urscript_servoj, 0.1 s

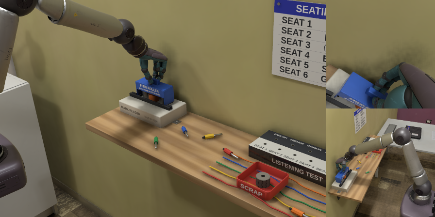R joints 9 32 12 88 -9 22 2, 667 26 122, 3 0 -100, 100 9 3, 6, tips 16 35 124, 25 56 125, 7 57 125, -10 43 56, -22 42 51. Torso joints 646. Base. Camera -115 -1101 701, 52 72 -45, 79 -61 -8
servoj([0.1517, 0.5590, 0.2169, 1.5337, -0.1558, 0.3904, 0.0267])
rq_move(238)
set_thumb([0.016, 0.035, 0.124])
set_index([0.025, 0.056, 0.125])
set_middle([0.007, 0.057, 0.125])
set_ring([-0.010, 0.043, 0.056])
set_little([-0.022, 0.042, 0.051])
set_torso([0.646])
set_base([0.000, 0.000, 0.0000])

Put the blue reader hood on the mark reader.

servoj([0.1498, 0.5656, 0.2138, 1.5375, -0.1575, 0.3794, 0.0282])
rq_move(255)
set_thumb([0.019, 0.057, 0.115])
set_index([0.021, 0.045, 0.121])
set_middle([0.005, 0.048, 0.120])
set_little([-0.021, 0.041, 0.051])
